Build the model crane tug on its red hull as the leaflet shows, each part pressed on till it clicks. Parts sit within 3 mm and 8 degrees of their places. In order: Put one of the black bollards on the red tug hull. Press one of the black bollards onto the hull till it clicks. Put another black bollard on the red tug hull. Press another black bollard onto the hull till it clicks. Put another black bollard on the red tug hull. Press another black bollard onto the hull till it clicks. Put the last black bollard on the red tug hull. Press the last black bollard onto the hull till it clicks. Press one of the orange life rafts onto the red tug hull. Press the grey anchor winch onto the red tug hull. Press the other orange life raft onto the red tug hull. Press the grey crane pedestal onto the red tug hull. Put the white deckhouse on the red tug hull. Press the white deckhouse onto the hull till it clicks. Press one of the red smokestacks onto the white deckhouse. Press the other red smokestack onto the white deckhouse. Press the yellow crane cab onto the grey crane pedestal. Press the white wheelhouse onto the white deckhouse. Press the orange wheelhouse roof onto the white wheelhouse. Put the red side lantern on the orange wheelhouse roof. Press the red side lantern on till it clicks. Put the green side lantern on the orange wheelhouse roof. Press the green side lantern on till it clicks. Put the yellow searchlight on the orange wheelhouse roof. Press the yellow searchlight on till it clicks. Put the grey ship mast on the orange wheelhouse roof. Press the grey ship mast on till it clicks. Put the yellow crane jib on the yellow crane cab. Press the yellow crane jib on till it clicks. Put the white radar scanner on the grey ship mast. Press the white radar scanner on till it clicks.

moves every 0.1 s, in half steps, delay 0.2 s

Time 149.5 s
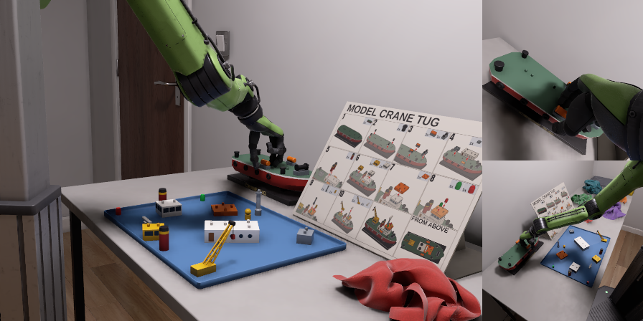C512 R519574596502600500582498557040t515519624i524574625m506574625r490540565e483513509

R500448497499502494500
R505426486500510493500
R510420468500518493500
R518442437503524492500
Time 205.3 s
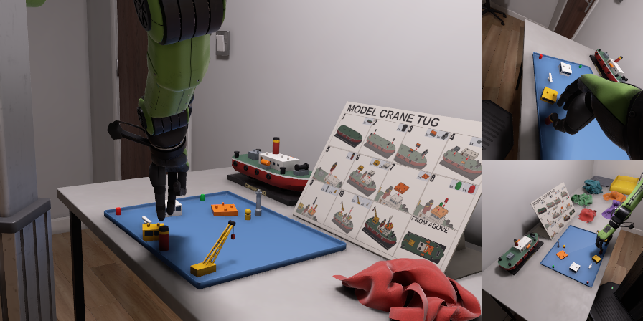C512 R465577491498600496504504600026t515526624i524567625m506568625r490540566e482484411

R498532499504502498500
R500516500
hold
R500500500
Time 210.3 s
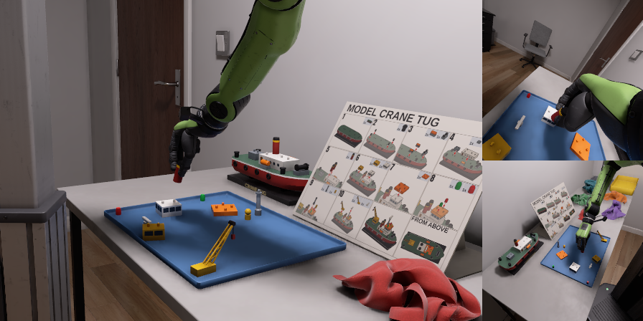C512 R468563532477596515453476585011t516532624i523557625m506558625r490543555e516470457

B525502577
B524502573
B521501566
B518501558
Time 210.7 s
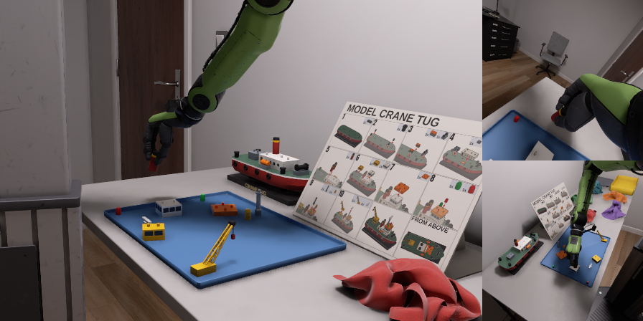C512 R450562556475596509436476573011t515532624i523557625m506558625r490543555e514470493

B515501548
B511501536
B506500521
R502500499
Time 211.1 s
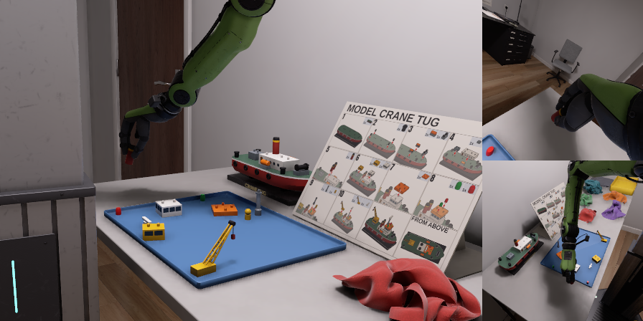C512 R433562571474596505424476561011t515532624i523557625m506558625r490543555e505470524

R503500496t499513496i500495498
hold
hold
hold
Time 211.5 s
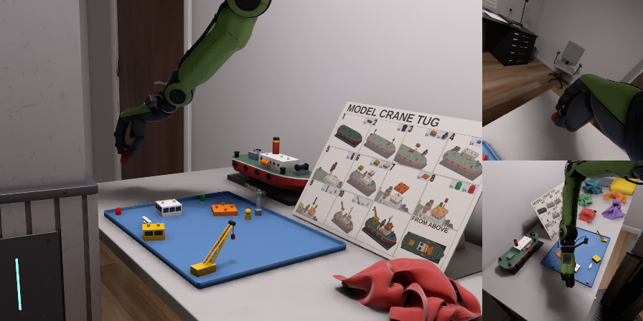C512 R432563572473596505424476560011t515532624i524557625m506558625r490543555e504470526

R510490517497486499500 B500500500
R524482535496474500500
R543482562496476500500
R557488582496488500500i499497499m500491495
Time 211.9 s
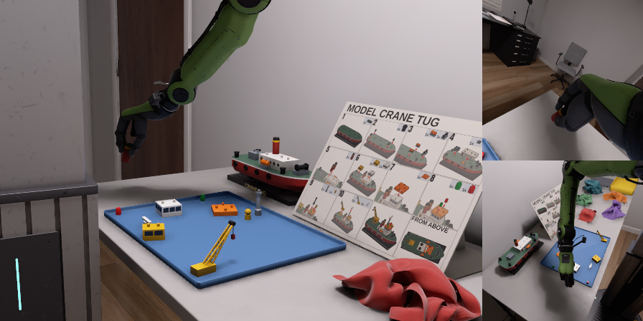C512 R433561574474596502420477555010t515532624i524556625m506559625r490543555e505468529

R570490586496498500500
R577490578496504497500
R585492570497508495500
R589492566497510493500
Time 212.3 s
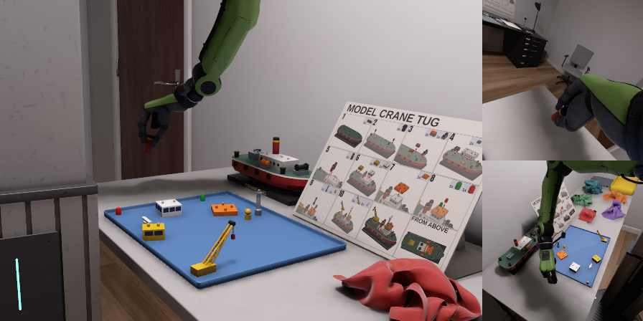C512 R446559590473596496416479550010t515532624i524556625m507559625r490543555e503459546

R596492561496514491500
R598490553496516491500
R603488544496518491500
R605486534496520491500
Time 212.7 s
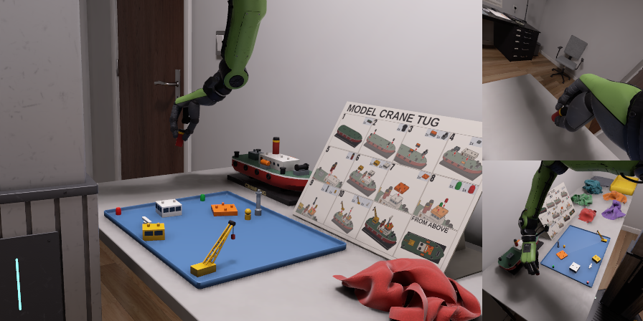C512 R465557603478597495419485557011t515532624i524556625m507559625r490543555e502456552

R607486524493522490500t501513496
R608486517493522490500
R610486507493524490500
R611484496492528493500
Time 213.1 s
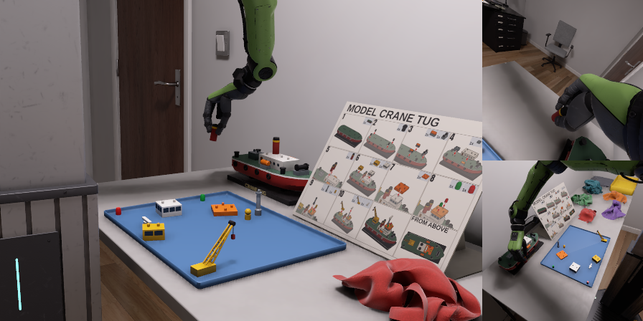C512 R488554610483598494428492569011t515532624i524556625m507559625r490543555e501455554

R608484484490530494500
R602486478490530494500
R586492481495530494500
R565500487499528494500
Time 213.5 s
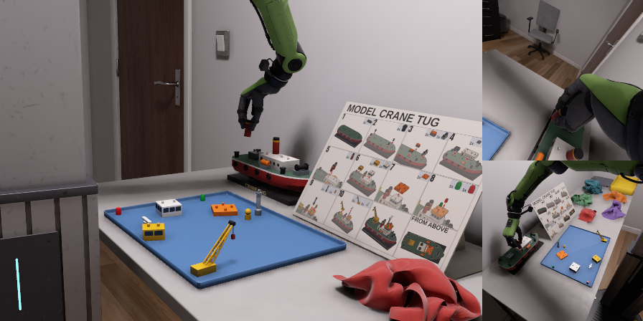C512 R511550609486599491443500582011t515532624i524556625m507559625r490543555e502456552

R535502494500516496500
hold
R501500502499500498500
hold
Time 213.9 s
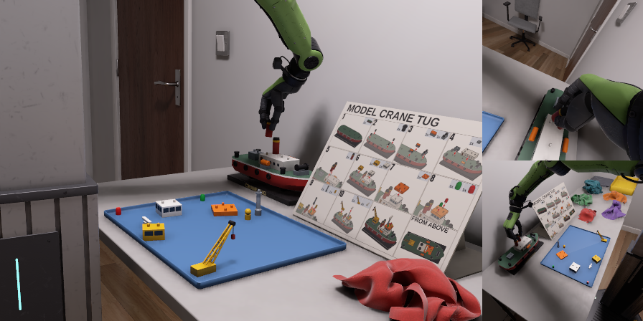C512 R522550606488599491456503590011t515532624i524556625m507559625r490543555e503458549

R498504501501500497500t501516495i498495499m499489495
R495524503505504491500t502522492i498492497m499486493
R489546505509508487500t502523492
R488548503509508487500m498486493
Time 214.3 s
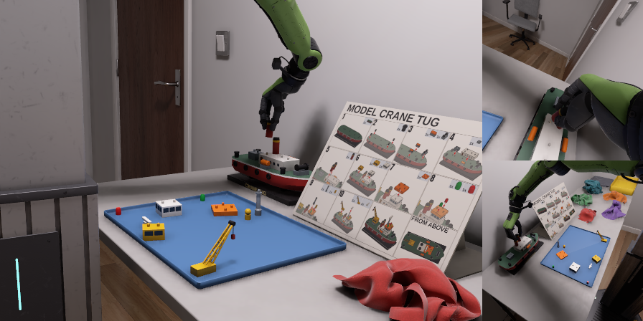C512 R522551607490599492456503590010t515532624i524556625m507559625r490543555e503458549

R493540499507508488500
R497528499506506490500
R497518499
R497508499503500496500
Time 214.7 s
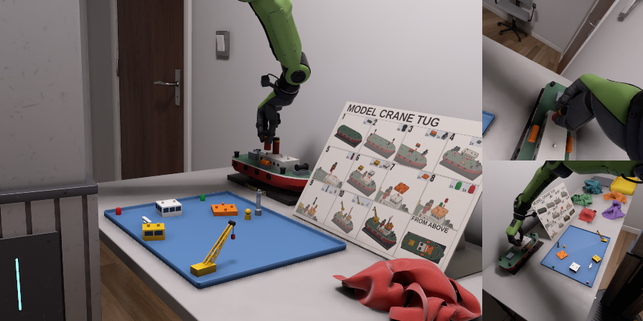C512 R521560607499600498462502592009t516533624i524556625m505558625r490543555e503461546

R497506499502500499500
hold
hold
R500494500497498504500t501520493i498493498
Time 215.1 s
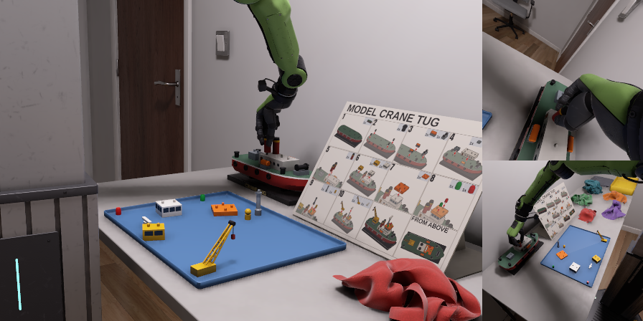C512 R521561607501600500463500593009t516533624i524556625m505558624r490543555e503462545

R501486502494496505500t500518493i499495498m501488494
R501486502495498504500t500516494i499495498
Rt500515495i499495498m501489495
Rt500515495i499496499
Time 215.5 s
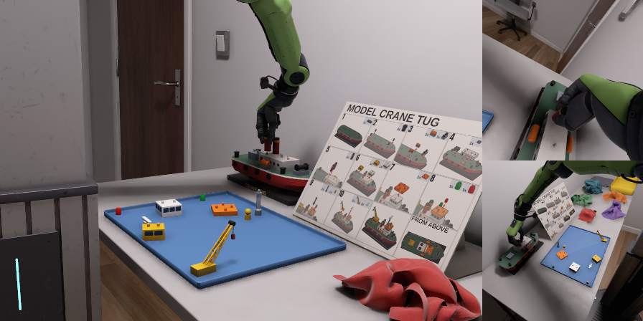C512 R521560608498600497461502592009t516533624i524556625m506558625r490543555e503461546

Rt499514495m499490495
Rt499514496
hold
Rt499513496i499497499
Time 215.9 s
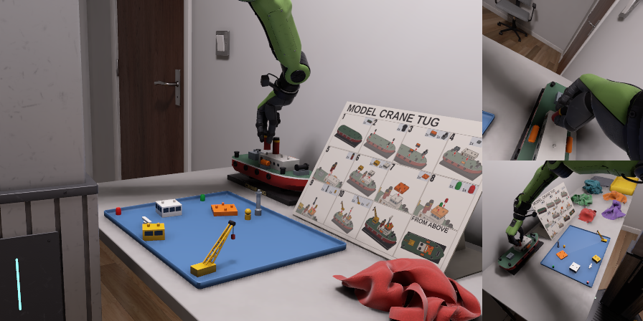C512 R521559607498600497461502592010t516532624i524556625m506559625r490543555e503461546

hold
hold
R496504500502498499500t500520493i498494498m499487494
R495510498503498496500t501522492i498493497m499486493
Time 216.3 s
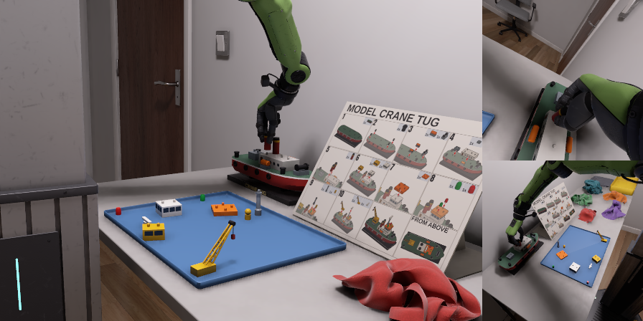C512 R521559607498600497461502592010t516532624i524556625m506558625r490543555e503461546

R495512498505498496500i498492497
R497510499
Rt500522492
hold
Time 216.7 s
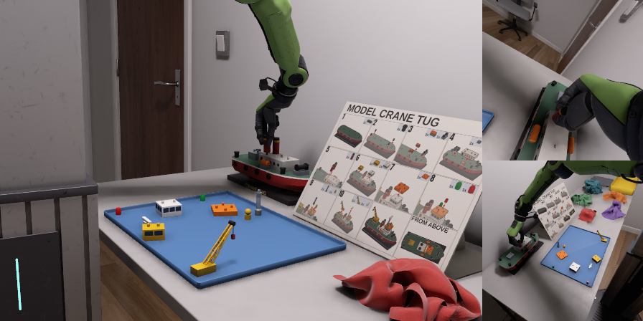C512 R520561607500600499460501592009t516533624i523556625m505558625r490543555e503462545

hold
R499506498502502499500t500525490i498491496m501484492
R498512496503502496500
R497514495503502496500
R497514493504502498500t501526489m497484492
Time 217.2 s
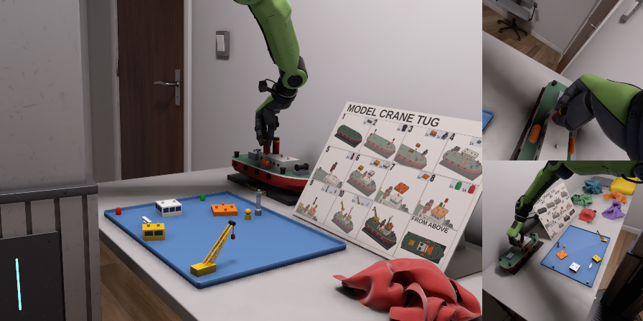C512 R520562607501600500461500592009t515533624i523556625m507559625r490543555e503463544

R498514492
Rt504527489i498493498
R499502498496498502500
R501496502t506526490i498490496m498486494
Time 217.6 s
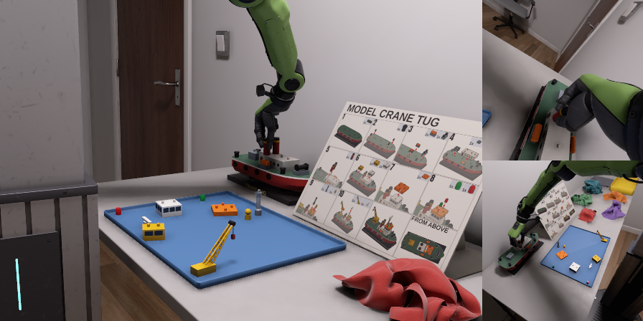C512 R520563607502600503462498592009t512533624i523554624m507559625r490543555e503464543

R499496503496500502500
R498496501498500501500
hold
hold
